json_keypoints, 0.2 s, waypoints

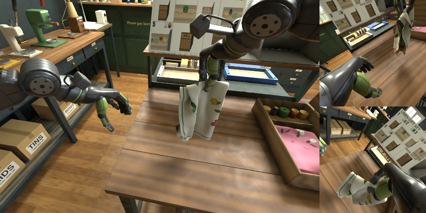R 472 -107 317, 0 0 -100, 98 18 0, 0, tips 15 31 123, 21 46 124, 8 46 125, -13 47 122, -28 49 109. L 437 146 206, -16 -33 -93, -88 47 -1, 66, tips 15 -6 125, 21 -87 125, 4 -87 125, -12 -88 121, -27 -90 109. Base. Head 0 40. Camera 107 26 539, 76 -1 -64, 0 -100 2
{"right": {"points": [472.1, -107.5, 436.6, 462.5, -108.8, 316.6, 482.4, -105.2, 316.7], "thumb": [15.0, 30.7, 123.5], "index": [21.2, 45.6, 124.0], "middle": [7.5, 46.3, 125.1], "ring": [-13.0, 47.0, 121.9], "little": [-27.7, 48.6, 109.3]}, "left": {"points": [456.8, 186.2, 317.8, 399.6, 166.4, 205.7, 475.4, 126.2, 207.0], "thumb": [15.2, -6.4, 124.6], "index": [20.7, -87.3, 125.4], "middle": [4.2, -87.0, 125.5], "ring": [-12.4, -87.5, 121.4], "little": [-27.4, -90.0, 108.9]}, "base": [0.0, 0.0, 0.000], "head": [-0.001, 0.699]}

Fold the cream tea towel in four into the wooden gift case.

{"right": {"points": [472.1, -107.5, 436.7, 462.6, -108.8, 316.7, 482.2, -105.2, 316.7], "thumb": [18.3, 57.5, 113.3], "index": [19.0, 31.8, 116.5], "middle": [5.2, 38.4, 120.6], "ring": [-13.0, 46.8, 121.7], "little": [-27.6, 48.5, 109.3]}, "left": {"points": [456.7, 186.1, 317.9, 399.4, 166.4, 205.7, 475.5, 126.1, 207.0], "thumb": [15.4, -6.1, 124.5], "index": [20.6, -87.5, 125.7], "middle": [4.3, -87.3, 125.8], "ring": [-12.3, -87.5, 121.2], "little": [-27.4, -89.2, 109.3]}, "base": [0.0, 0.1, 0.000]}
